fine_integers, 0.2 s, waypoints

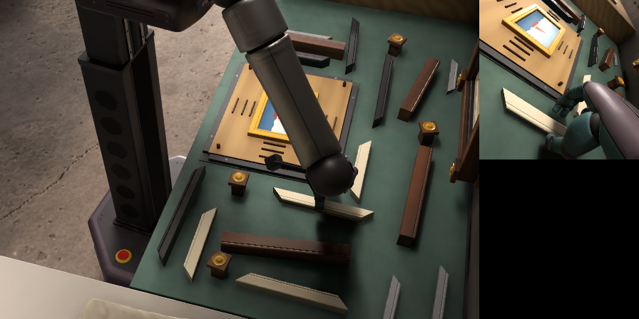R 492 -230 38, 0 -1 -100, -8 100 -1, 34, tips 15 22 124, 24 71 125, 6 71 125, -10 40 66, -21 39 60. Base. Camera 630 -1014 1043, -25 61 -75, 93 38 0
49215,-23026,3781,1252,-31347,134,3378,1470,2231,12415,2352,7105,12545,616,7114,12506,-969,3995,6617,-2147,3863,5971,0,0,0

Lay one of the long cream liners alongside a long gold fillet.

49316,-23105,2399,1259,-31359,230,2855,1470,2631,12415,2352,6605,12545,616,6614,12506,-976,3999,6551,-2126,3858,5976,-13,-8,-1
